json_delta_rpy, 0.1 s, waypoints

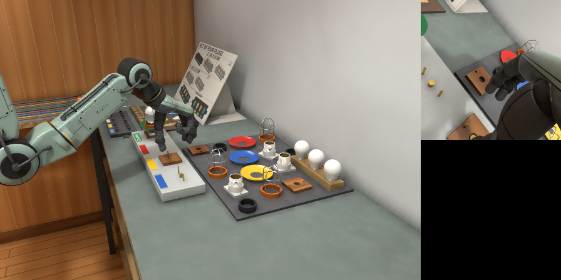R 477 238 84, 0 0 -100, 84 54 0, 72, tips 19 11 149, 31 101 150, 8 101 150, -13 48 79. Base. Camera 419 -762 512, 15 91 -39, 98 -17 -3

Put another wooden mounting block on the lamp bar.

{"arm": {"position": {"x": 33.7, "y": 31.7, "z": 2.2}, "rotation": {"roll": 0.4, "pitch": 0.0, "yaw": 29.2}, "thumb": {"thumb_x": 0.1, "thumb_y": -0.4, "thumb_z": 0.0}, "index": {"index_x": 0.0, "index_y": 0.2, "index_z": 0.0}, "middle": {"middle_x": 0.0, "middle_y": 0.2, "middle_z": 0.0}, "ring": {"ring_x": 0.0, "ring_y": 0.3, "ring_z": -0.9}}}
